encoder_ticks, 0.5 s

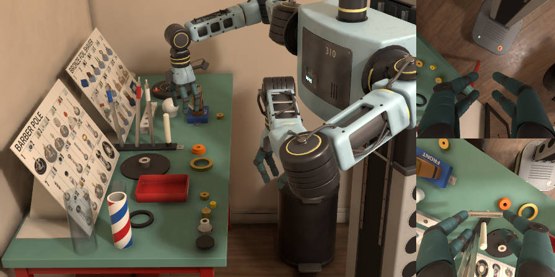R joints 100 117 -111 112 81 -82 -97, 264 -537 137, -4 1 -100, -7 100 1, 56, tips 18 -36 131, 19 36 131, -19 32 131, -19 -33 131. L joints 75 17 -94 131 74 -93 50, 234 0 158, 0 0 -100, -44 90 0, 22, tips 19 19 131, 19 -20 131, -19 -19 131, -19 19 131. Torso joints 713. Base. Camera 822 1059 906, -32 -82 -47, -92 39 -5
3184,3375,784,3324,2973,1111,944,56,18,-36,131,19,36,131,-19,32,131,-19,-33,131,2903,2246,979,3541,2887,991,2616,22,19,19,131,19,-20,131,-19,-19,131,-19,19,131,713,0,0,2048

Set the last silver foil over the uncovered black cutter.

3199,3415,823,3050,3005,1092,863,42,18,-34,131,19,32,131,-19,32,131,-19,-33,131,2903,2246,979,3541,2886,991,2616,23,19,20,131,19,-20,131,-19,-19,131,-19,19,131,713,0,0,2048
